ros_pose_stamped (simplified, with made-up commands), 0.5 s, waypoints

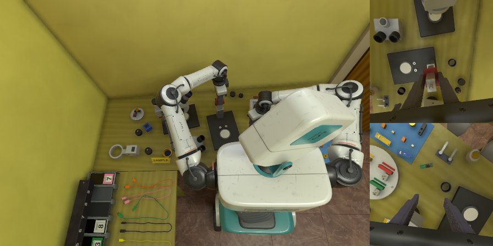R 409 -64 118, 0 0 -100, -43 90 0, 68. L 525 138 212, 0 1 -100, 98 18 0, 35. Base. Camera -135 156 1240, 45 15 -88, 2 -99 -16
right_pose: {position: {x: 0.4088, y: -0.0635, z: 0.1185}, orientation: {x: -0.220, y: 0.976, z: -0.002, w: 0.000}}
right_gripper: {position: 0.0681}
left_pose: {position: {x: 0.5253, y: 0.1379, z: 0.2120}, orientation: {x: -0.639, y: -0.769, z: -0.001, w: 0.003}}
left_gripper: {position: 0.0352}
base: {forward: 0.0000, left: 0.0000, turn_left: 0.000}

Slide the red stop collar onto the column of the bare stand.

right_pose: {position: {x: 0.4086, y: -0.0637, z: 0.1183}, orientation: {x: -0.220, y: 0.976, z: -0.002, w: 0.000}}
left_pose: {position: {x: 0.5252, y: 0.1381, z: 0.1516}, orientation: {x: -0.640, y: -0.769, z: -0.001, w: 0.002}}
left_gripper: {position: 0.0013}
